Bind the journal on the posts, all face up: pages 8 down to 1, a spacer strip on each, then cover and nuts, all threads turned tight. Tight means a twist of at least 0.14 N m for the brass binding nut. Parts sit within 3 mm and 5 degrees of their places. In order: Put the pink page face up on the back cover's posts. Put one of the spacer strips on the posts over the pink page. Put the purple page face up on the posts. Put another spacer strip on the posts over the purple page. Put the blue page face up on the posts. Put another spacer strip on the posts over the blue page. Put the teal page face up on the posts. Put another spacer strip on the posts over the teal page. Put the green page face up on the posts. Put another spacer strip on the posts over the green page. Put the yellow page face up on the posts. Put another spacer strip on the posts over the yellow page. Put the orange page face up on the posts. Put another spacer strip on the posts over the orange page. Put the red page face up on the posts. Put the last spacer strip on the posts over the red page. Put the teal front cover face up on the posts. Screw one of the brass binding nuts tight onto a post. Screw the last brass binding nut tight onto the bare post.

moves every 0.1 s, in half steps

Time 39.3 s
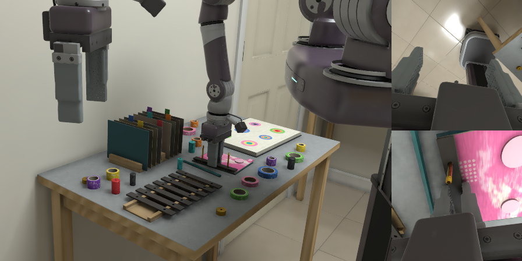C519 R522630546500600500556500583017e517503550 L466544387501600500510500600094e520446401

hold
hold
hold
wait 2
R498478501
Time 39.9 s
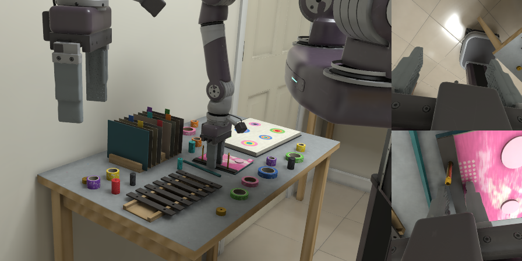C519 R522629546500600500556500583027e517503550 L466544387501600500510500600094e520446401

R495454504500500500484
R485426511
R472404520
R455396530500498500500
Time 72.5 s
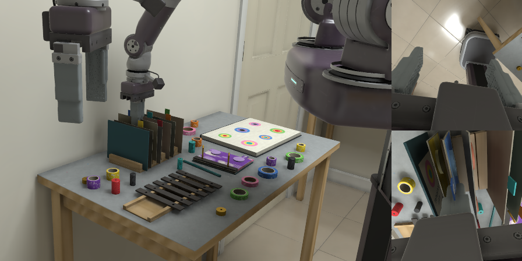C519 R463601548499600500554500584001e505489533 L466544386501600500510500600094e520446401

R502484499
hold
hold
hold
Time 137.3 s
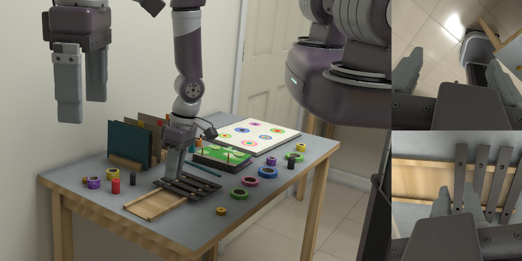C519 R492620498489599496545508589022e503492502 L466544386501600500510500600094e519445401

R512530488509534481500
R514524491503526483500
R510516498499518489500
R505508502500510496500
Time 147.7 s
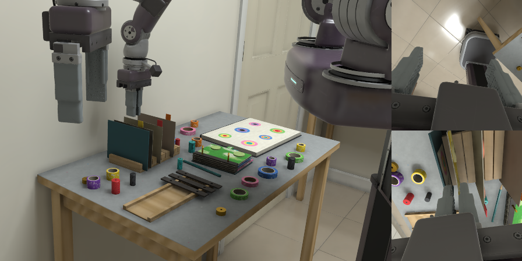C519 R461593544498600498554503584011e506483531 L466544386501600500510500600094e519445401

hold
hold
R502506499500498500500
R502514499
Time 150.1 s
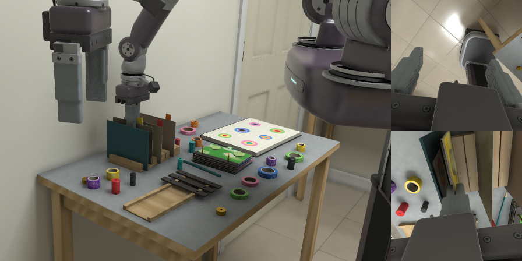C519 R461602543500600501553500585001e503491530 L466544387501600500510500600094e519445401

R503478501
R501484502
R502492499
hold
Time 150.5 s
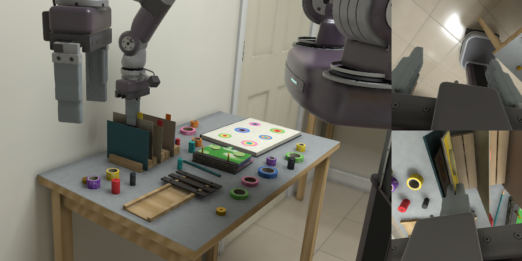C519 R461599543500600501553500585001e504488530 L466544386501600500510500600094e519445401

hold
hold
R503480501
R503456501
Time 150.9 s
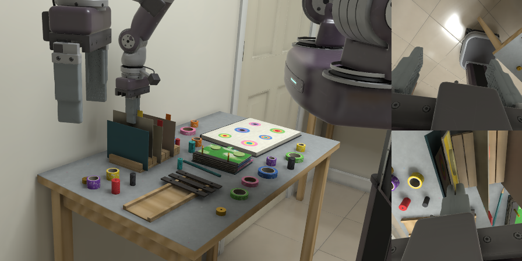C519 R461597543500600501553500585001e504487530 L465544387501600500510500600094e519445401

R502428499
R502408499
R509404500501496502500
R516412501500494504500
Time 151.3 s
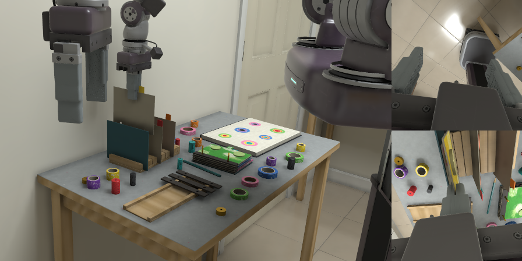C519 R462578543498600501551500586001e509473529 L466544386501600500510500600094e519445401

R529428504502490510500
R539448508507484514500
R549460515508482518500
R554468521510484522500
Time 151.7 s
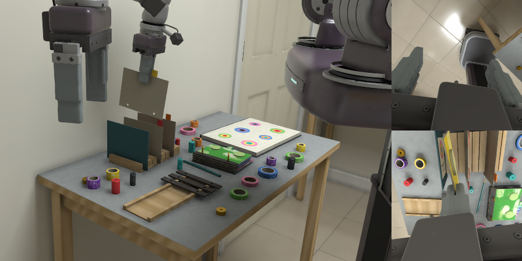C519 R470567545485599505541501591001e518458528 L466544386501600500510500600094e519445401

R557476528513484523500e544448508 Le499502503
R558482535516484521500
R562488537519482517500
R568492541520480515500
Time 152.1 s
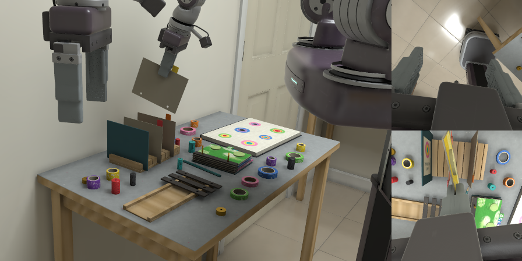C519 R483564552468594515529495596001e528448531 L466544387501600500510500600094e519445401

R568498541520476510500
R564504538519472507500e534500526 Le498500501
R559512527515468504500
R552516517511466504500
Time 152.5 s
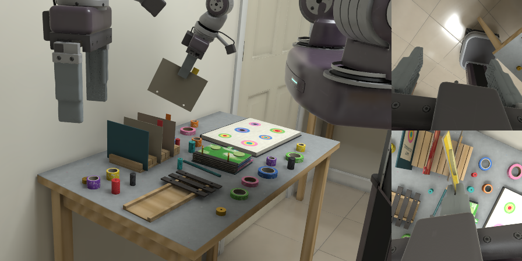C519 R496566559459590518507484598001e536447537 L466544386501600500510500600094e519445401

R548520513510464507500
R547524511508462507500
R544526510508460512500
R537526509508462516500
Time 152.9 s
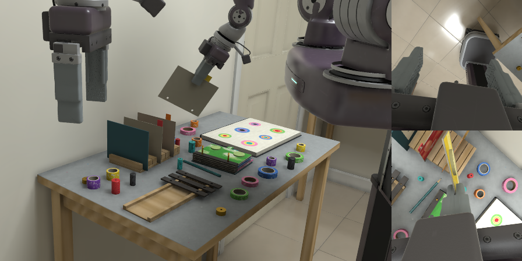C519 R505571562448585510480477595001e540452548 L466544387501600500510500600094e519445401

R529526511508462521500
R519522511507462525500
R510520513508462532500
R507516514512464534500
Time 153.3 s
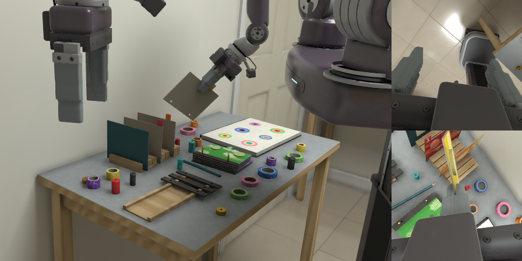C519 R509576565431572497459465584001e548464564 L466544387501600500510500600094e519445401

R505514515515462537500
R504512514516460539500
R505512511520458542500
R508514507520458543500
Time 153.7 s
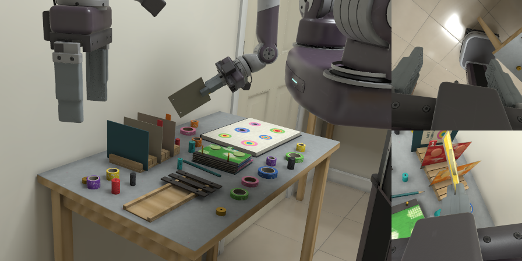C519 R509580568416551481450441563001e558480576 L466544387501600500510500600094e519445401

R514518502522456543500
R521522497524454542500
R525526493523454540500
R532532489523452540500
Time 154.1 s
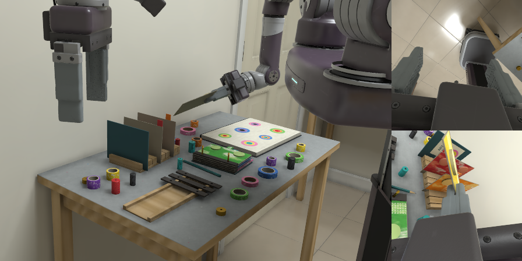C519 R514585567414528457455417534001e565498583 L466544387501600500510500600094e519445401

R541540488524452537500
R546548485524452533500
R551556482523452531500
R552560484524454528500
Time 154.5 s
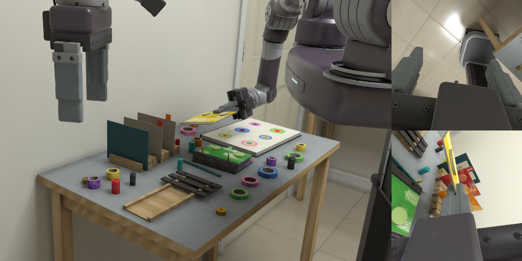C519 R525597564429518431472404504001e568519584 L466544387501600500510500600094e519445401

R551564487524458524500
R546562490523464520500
R536548492518472516500
R525532493513480509500
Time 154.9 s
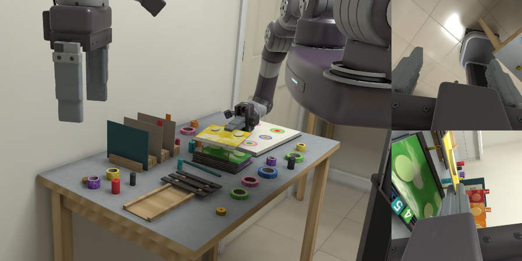C519 R534609563446520419487402485001e569535581 L466544387501600500510500600094e519445401

R513516494509490505500
R503504496
hold
hold
R502498499
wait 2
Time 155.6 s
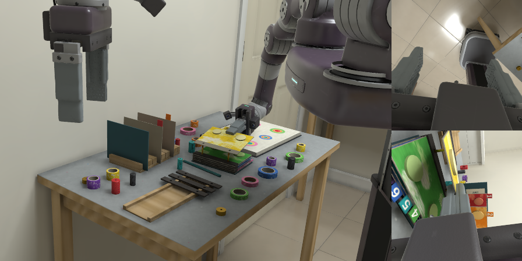C519 R535611563448521418489402482001e569537580 L466544387501600500510500600094e519445401

R500500500
R500504500500502500500
R500504500
R502504499
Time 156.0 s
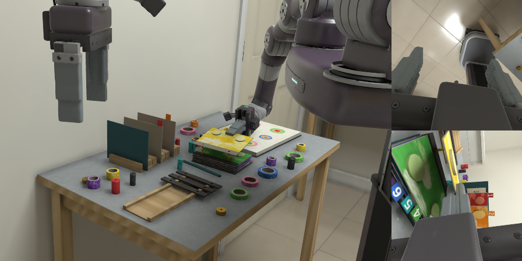C519 R534612563447521418488402482001e569538580 L466544387501600500510500600094e519445401

R502506499
R502506499
R502506499
hold
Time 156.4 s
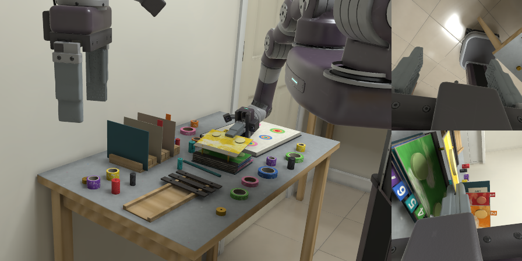C519 R534613563447521418488402482001e569540579 L466544387501600500510500600094e519445401

R501500497
hold
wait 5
R503498496
hold
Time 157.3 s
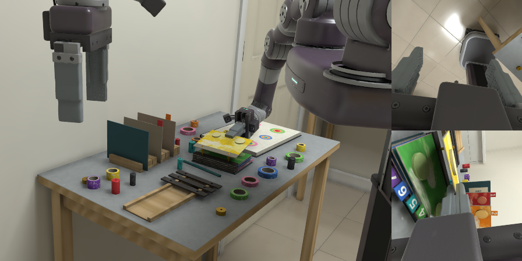C519 R534613563447522418488402482001e569540579 L466544387501600500510500600094e519445401

hold
hold
R502498499499500498500
hold
hold
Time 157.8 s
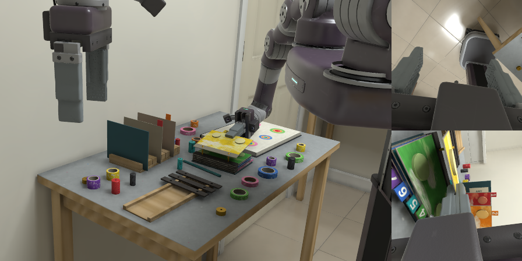C519 R534613563447522418487402482001e569540579 L466544387501600500510500600094e519445401

R499500498
R500502500502500499500
R502504499
R502506499
